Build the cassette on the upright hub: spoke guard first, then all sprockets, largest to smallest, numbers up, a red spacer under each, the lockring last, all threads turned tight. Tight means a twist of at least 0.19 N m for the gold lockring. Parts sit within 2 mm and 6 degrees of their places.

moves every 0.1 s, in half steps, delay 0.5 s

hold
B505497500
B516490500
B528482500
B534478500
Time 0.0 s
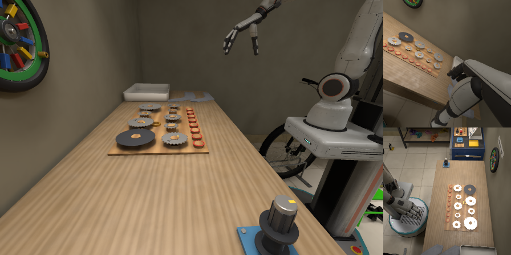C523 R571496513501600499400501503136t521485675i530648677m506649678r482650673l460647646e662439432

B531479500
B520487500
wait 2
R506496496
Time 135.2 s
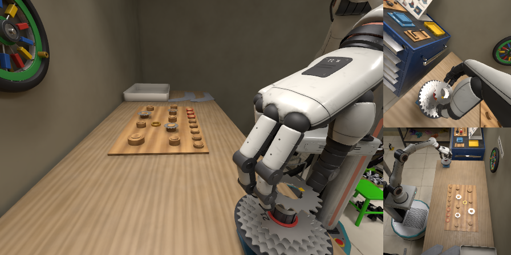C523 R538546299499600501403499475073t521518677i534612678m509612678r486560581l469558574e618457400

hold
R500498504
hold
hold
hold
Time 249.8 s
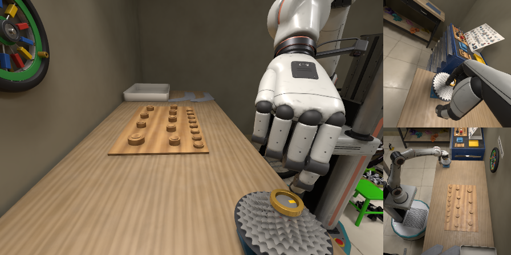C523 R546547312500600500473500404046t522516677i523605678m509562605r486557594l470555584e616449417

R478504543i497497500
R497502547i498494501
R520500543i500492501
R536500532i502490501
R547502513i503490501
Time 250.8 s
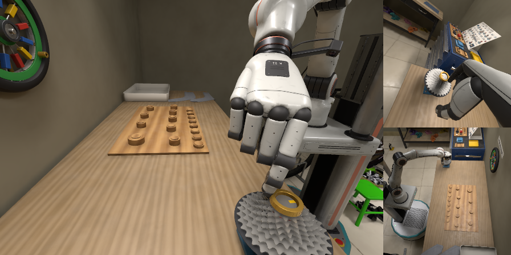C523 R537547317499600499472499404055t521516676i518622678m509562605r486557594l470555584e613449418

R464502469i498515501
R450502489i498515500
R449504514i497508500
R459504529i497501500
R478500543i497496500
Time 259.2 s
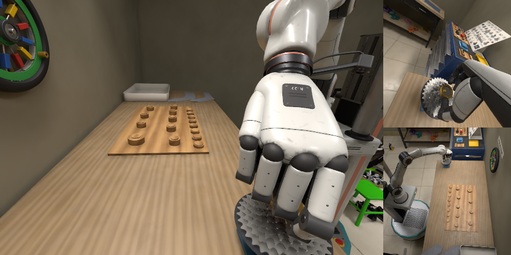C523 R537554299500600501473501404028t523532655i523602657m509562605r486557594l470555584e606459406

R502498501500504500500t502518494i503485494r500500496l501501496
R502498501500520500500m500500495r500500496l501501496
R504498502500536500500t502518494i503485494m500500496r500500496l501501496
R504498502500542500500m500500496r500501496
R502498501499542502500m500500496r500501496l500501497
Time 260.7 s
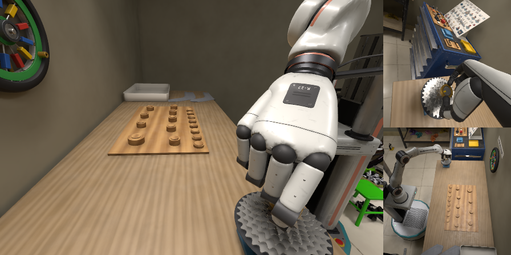C523 R537554299500600501440501420019t521538655i524595655m509562591r486559581l470559573e612456406

R502500501502514501500
R502500501502506501500
hold
hold
R501500503500514500500
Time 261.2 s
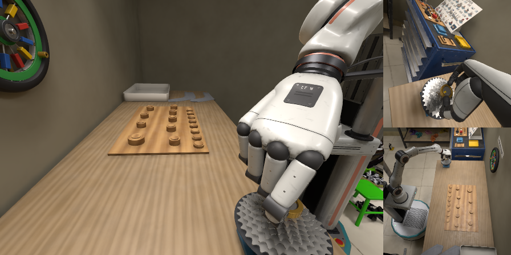C523 R537554299501600500427501432020t520538655i524595656m509564590r486560580l469559572e614455405

R501500503500526500500
R502500501500530500500
R499500502499528502500
R499502502501518503500
hold
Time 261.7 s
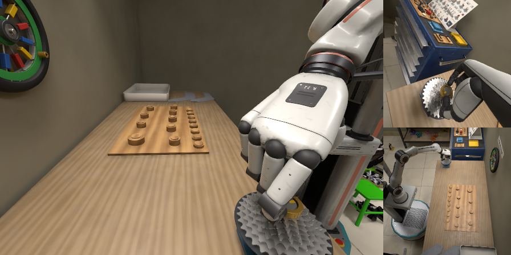C523 R537554299501600501423501436020t521538655i524595656m509564589r486561579l469559572e614455405

Rt508518494
R498502504500504500500
hold
hold
Rt506513496i501489496
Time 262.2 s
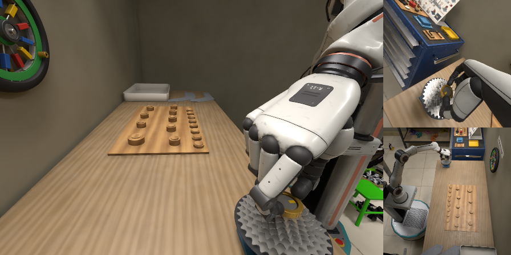C523 R537554299500600500412500452020t521538654i524595656m509564589r486561579l469559572e616456403

Rt502505499i500496499
Rt500499500i500501500
hold
Rt500498500i500503500
Rt500498500i500503500
Rt499496501i499504500
Rt499496501
Ri500502500
R501496503t501499500i500501500m500499506r500500504l500498505
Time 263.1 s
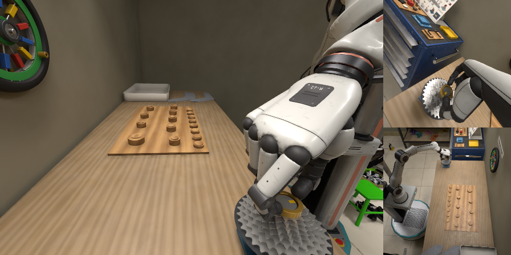C523 R537554299500600500411500454022t521536654i524596656m509564589r486561579l469559572e616456402

Rt502500499m500499508r500498505l500498504
Rt503500500m500499508r500497510l500497508
R501496503m500500509l501499504
R501486503t501500500m500500508r500500505
R502470501m500500506r500500503l501500502
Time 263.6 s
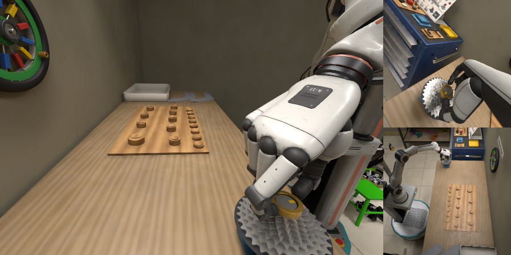C523 R537554299500600500411500454029t520532655i524601656m509564589r486561579l469559572e616456402

R504446502r500500503
R506428505l500500502
R517416521m500500501r500499502l500500503
R529414538
R536428546r500500501
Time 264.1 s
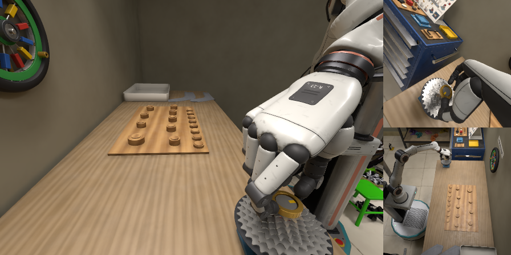C523 R537552299500600500411500454029t523532655i524601656m509562603r486558590l469556580e616456402

R538450547
R529472536
R519482525
R510492511
hold
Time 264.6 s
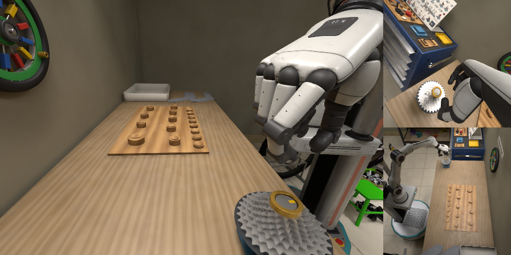C523 R541532304500600500411500454029t523532655i524601656m509562605r486557594l469556584e621450410

hold
hold
hold
hold
hold
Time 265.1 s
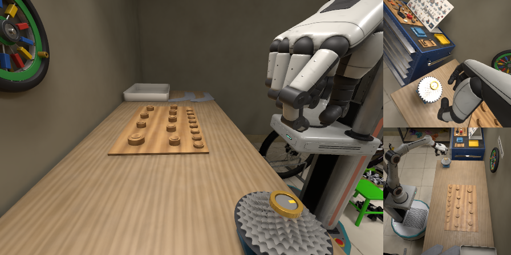C523 R547526311500600500411500454029t523532655i524601656m509562606r486557594l469556584e626445418

hold
hold
hold
hold
hold
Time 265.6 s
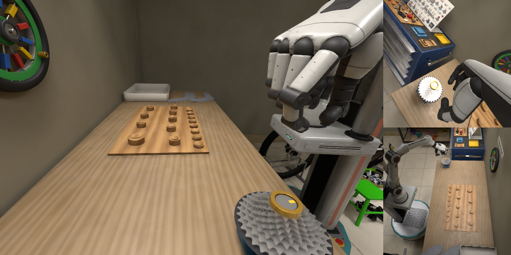C523 R546527311500600500411500454029t523532655i524601656m509562606r486557594l469556584e626446418

hold
hold
hold
hold
hold
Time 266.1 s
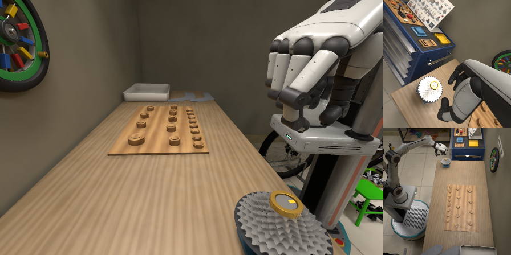C523 R546527311500600500411500454029t523532655i524601656m509562606r486557594l469556584e626446418

done
